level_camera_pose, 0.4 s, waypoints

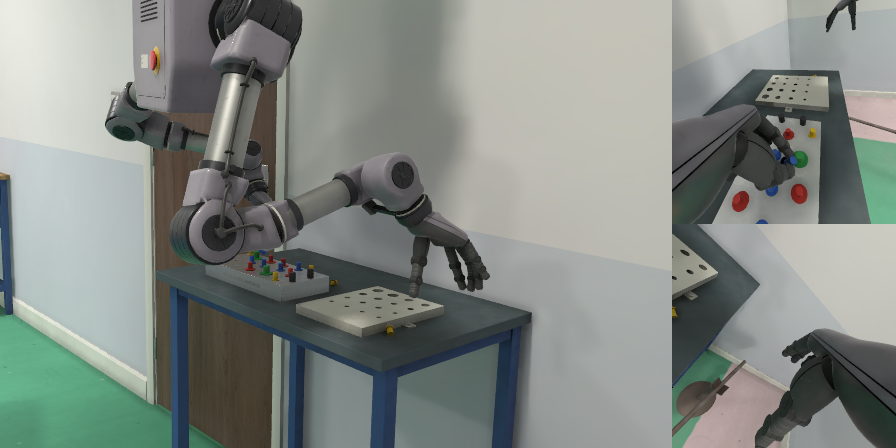R 193 342 1272, 9 98 -16, 85 1 53, 96, tips 15 -12 123, 26 105 124, 5 106 125, -16 106 122, -40 102 103. L -171 398 1845, -20 88 -42, -96 -9 27, 0, tips 13 -35 124, 21 -55 126, 5 -45 63, -12 -43 56, -28 -40 51. Base. Camera 500, 1 18 98, 100 -3 0
R548585568509598484585501553096t500500500i500500500m500500500r500500500l500500500 L457599711480588458404491527000t500500500i500500500m500500500r500500500l500500500 B500500500

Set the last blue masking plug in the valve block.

R548585568509598483585501552096 L442602720495570429402484490000t503495498i500505498m500501503r500501502l500501501
